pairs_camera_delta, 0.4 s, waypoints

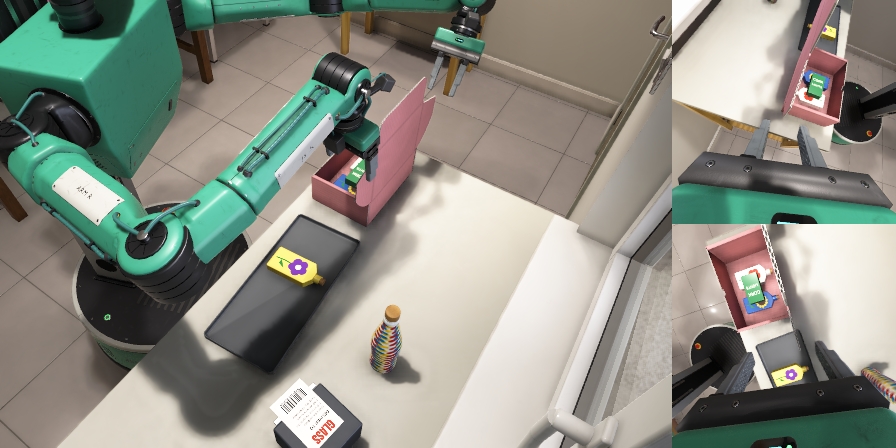R 28 -119 970, 9 49 87, 76 53 -38, 87. L 246 -316 1184, -33 91 26, -90 -38 19, 41. Base. Camera 1651, 2 -62 -78

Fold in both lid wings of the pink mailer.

R: position x=+18 y=+12 z=-5 rotation rx=+0.3 ry=-3.1 rz=-5.6 | L: position x=-7 y=+13 z=-1 rotation rx=-4.2 ry=+7.1 rz=+6.5 | base forward=+0 left=+0 turn_left=+0.0
